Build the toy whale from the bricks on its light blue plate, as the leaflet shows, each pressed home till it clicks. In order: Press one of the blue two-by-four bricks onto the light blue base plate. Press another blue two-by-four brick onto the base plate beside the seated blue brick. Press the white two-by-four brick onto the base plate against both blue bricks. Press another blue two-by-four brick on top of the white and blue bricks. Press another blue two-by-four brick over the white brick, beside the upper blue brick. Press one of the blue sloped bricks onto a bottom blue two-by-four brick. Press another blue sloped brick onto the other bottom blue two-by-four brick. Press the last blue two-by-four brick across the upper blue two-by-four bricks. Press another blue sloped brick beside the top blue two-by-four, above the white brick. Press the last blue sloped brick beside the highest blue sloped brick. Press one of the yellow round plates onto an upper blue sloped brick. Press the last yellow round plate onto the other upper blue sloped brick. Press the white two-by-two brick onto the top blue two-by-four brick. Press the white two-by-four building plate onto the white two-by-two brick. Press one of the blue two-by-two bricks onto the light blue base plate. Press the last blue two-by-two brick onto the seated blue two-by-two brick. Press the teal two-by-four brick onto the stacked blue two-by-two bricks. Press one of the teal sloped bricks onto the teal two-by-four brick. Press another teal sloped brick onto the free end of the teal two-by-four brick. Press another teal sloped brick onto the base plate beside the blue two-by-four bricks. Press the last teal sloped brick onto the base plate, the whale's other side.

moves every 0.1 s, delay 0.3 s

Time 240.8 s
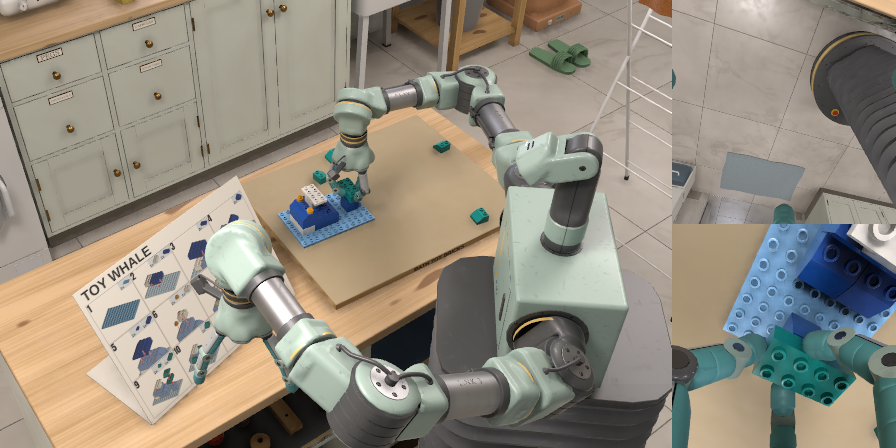C544 R509825618501600501449500586030t500479645i521511645m478512646e575768639 L466767451500600500509500600142t500582647i571459647m429459647e512723399

R502501499
R501500499
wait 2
Rt500503499i493497498m507497498
R501499499t500501500i499500500m501500500
Rt500499500i501501500m499501500
Rt500497500i502501500m498501500
Rt500496500i503502500m497502500
Rt500492500i506504500m494504500
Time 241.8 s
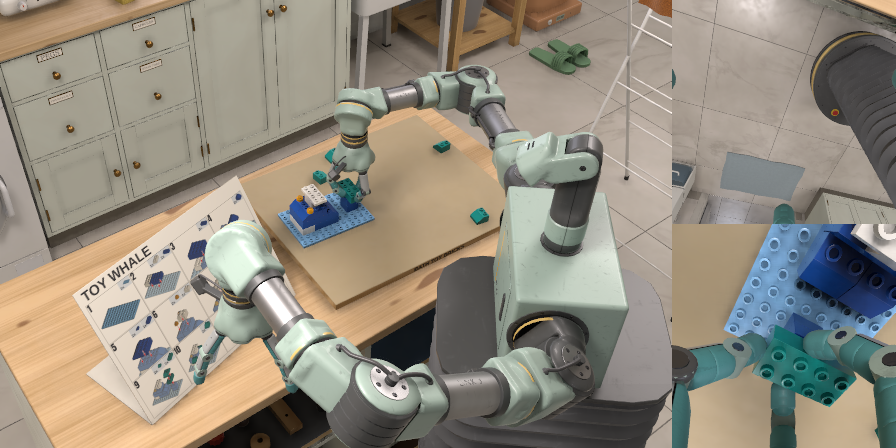C544 R509825618501600501449500586033t500478646i522512646m477512646e576768639 L466767451500600500509500600142t500582647i571459647m429459647e512723399

Rt500493500m495503500
Rt500494500m498502500
Rt500497501i501501501
hold
hold
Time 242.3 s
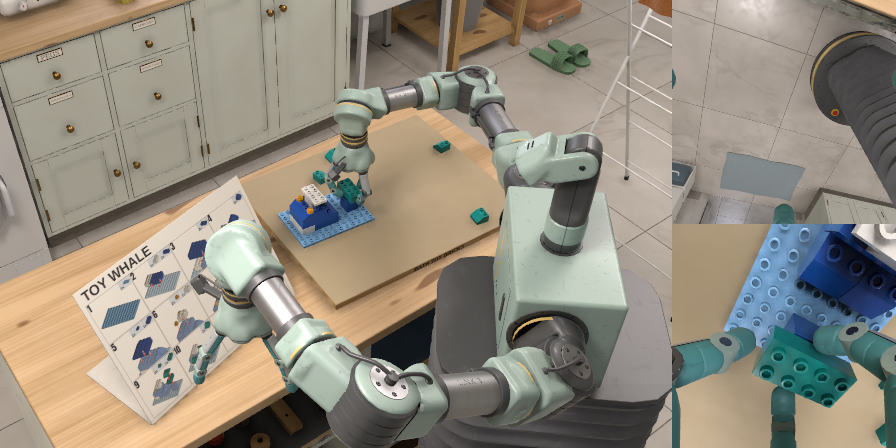C544 R509826618501600501449500586048t500469646i528515646m471516646e576768639 L466767451500600500509500600142t500582647i571459647m429459647e512723399

Ri500501500
R501497498
hold
R501496498
R501495499
R501489499499500500500
R500480500498500499500
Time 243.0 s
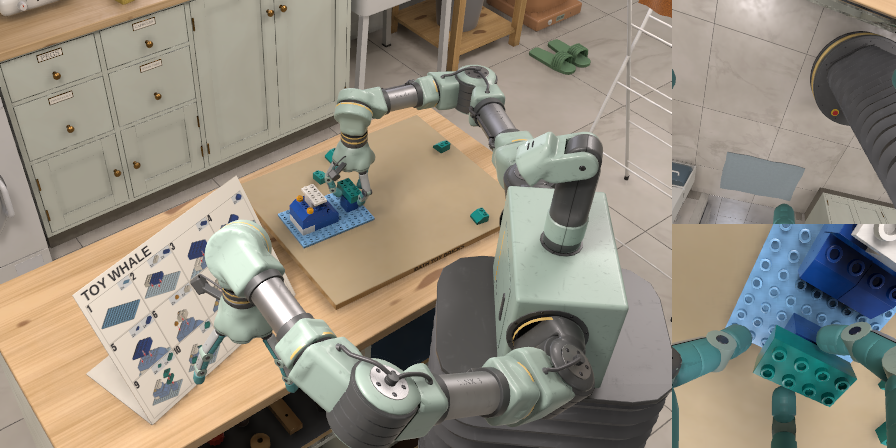C544 R509825617501600501449500586050t500467647i528517647m472516646e576768639 L466767451500600500509500600142t500582647i571459647m429459647e512723399

R498477503495500497500
R493481508491500496500
R493489509491500495500
R495494506494500497500
hold
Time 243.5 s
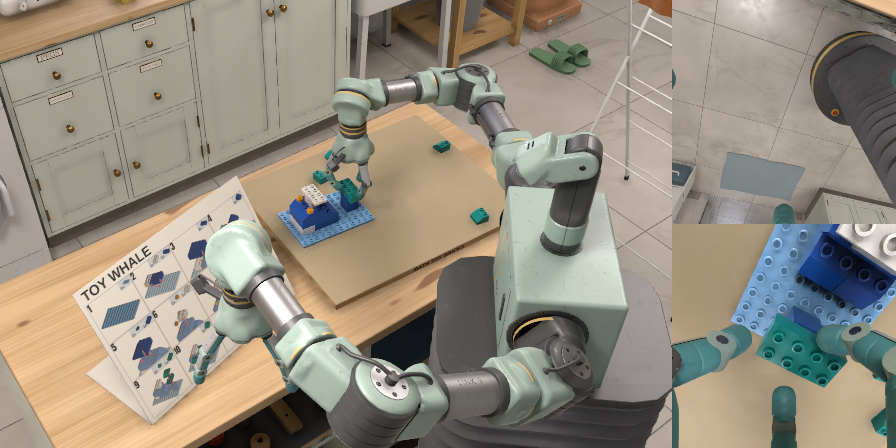C544 R508819619504600495449506586050t500467647i528517647m472516646e574766638 L466767451500600500509500600142t500582647i571459647m429459647e512723399

hold
hold
R501500499500509500500t500504500i496498500m503498500
R501501499500517500500t500512500i490494500m510494500
R502502500500524500500t500512500i490494500
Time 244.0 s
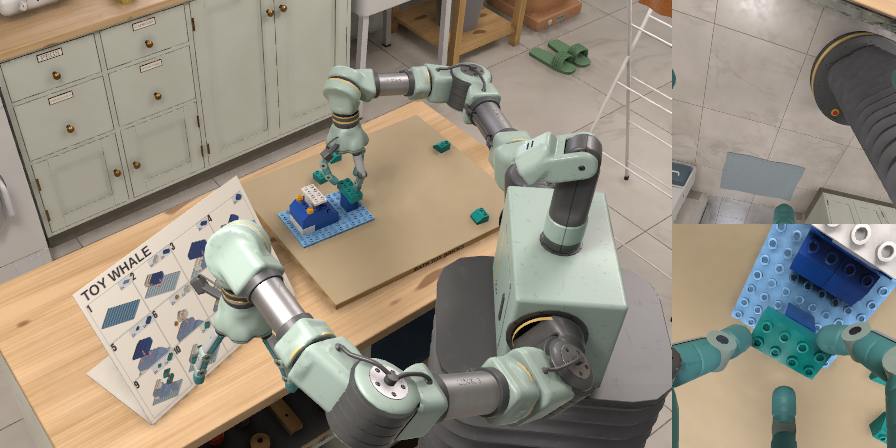C544 R506817620507599490449512585050t500467647i528517647m472516646e572766638 L466767451500600500509500600142t500582647i571459647m429459647e512723399

R502502499500525500500t500512500i489493500m510494500
R502501499500526500500t500505500i494496500m509495500
R501501498500525501500t500505500i495497500m504498500
R502501499500525501500t500504500i496498500m504498500
R502501499500525501500t500507497i491495496m507496496
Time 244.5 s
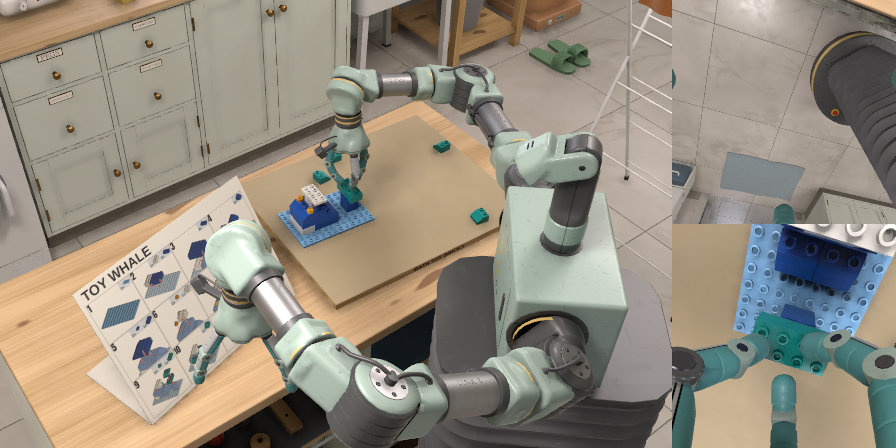C544 R507819620503599488479513597021t500482647i516509647m484509647e574767638 L466767451500600500509500600142t500582647i571459647m429459647e512723399

R502501499500525500500t500501500i498499500m502499500
R501502499500524500500
R501503498500516500500
R501503499
R501504499501502500500
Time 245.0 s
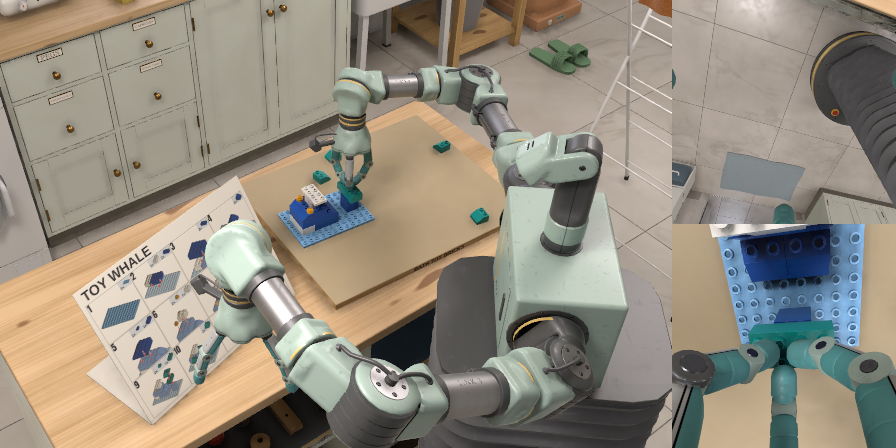C544 R507820620498599488517512598010t500487646i511506646m489507646e577768639 L466767451500600500509500600142t500582647i571459647m429459647e512723399

R501506499
R501511499
R501516499i502501501
R501518499i503502501
R501520499i506503503m495503504
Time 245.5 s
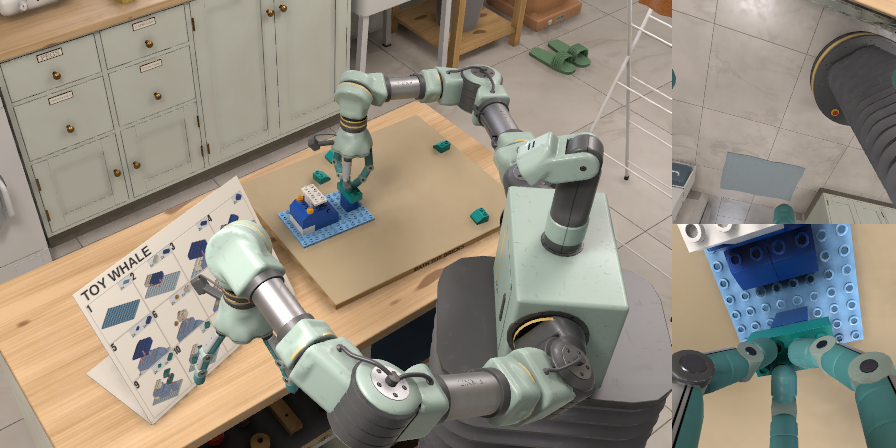C544 R507822620497599489524512596009t500486647i510506646m490506645e578768639 L466767451500600500509500600142t500582647i571459647m429459647e512723399

R502519499i508505505m493504505
R502517499i509506506m491506507
R502511499499499498500i511507507m489508507
R502505499i512507508m488508508
R502498499i513508508m486509508
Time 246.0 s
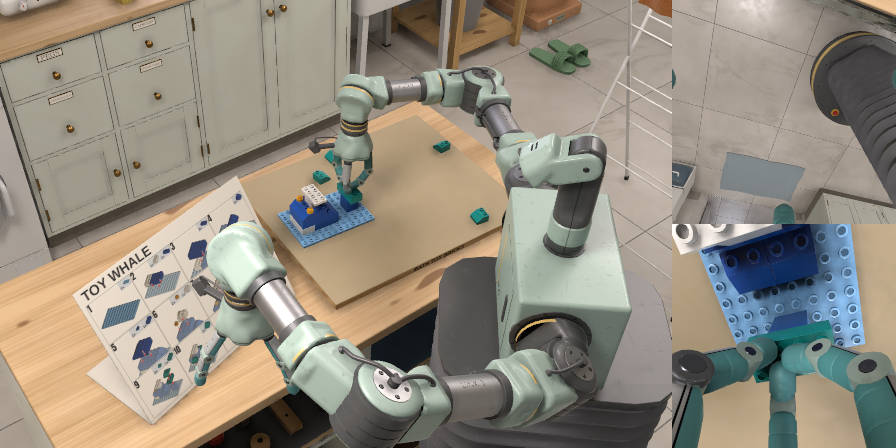C544 R506823620495599489524512596003t500486647i507503642m494503642e578769639 L467767450500600500509500600142t500582647i571459647m429459647e512723399

R502491500i514508508m485509508
R502486500i515508507m485509507
R503483500m487508506
R502486500i503501501m496503502
R502491499i494496497m506496497
